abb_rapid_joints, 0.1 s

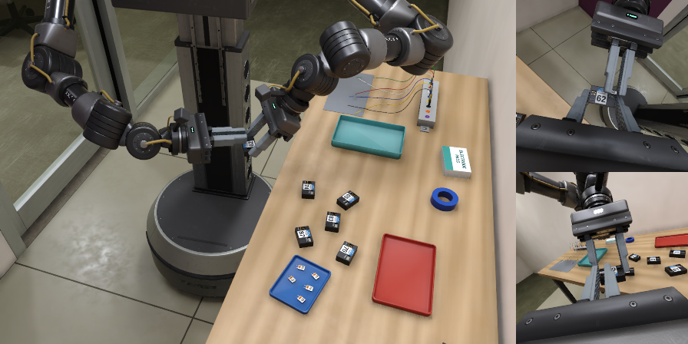R joints 49 -1 -70 69 -49 28 -146, 393 219 149, -43 89 -13, 90 42 -9, 10. L joints 27 59 -30 130 -72 -8 -104, 395 246 136, 18 -58 -79, -90 -42 10, 44. Torso joints 786. Camera 1172 436 803, -71 -16 -69, -22 98 -1
T_ROB_R: MoveAbsJ [49.2,-0.6,-69.6,69.1,-48.8,28.0,-145.7], vmax, fine, tool0;
T_ROB_R: g_MoveTo 10.0;
T_ROB_L: MoveAbsJ [27.0,59.1,-30.3,129.8,-71.8,-7.5,-103.9], vmax, fine, tool0;
T_ROB_L: g_MoveTo 44.5;
Set_torso [785.8];

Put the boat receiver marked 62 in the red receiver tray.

T_ROB_R: MoveAbsJ [49.3,-0.6,-69.6,69.4,-49.0,27.5,-145.3], vmax, fine, tool0;
T_ROB_R: g_MoveTo 0.3;
T_ROB_L: MoveAbsJ [26.8,59.4,-30.0,129.8,-71.4,-7.1,-103.8], vmax, fine, tool0;
T_ROB_L: g_MoveTo 34.6;
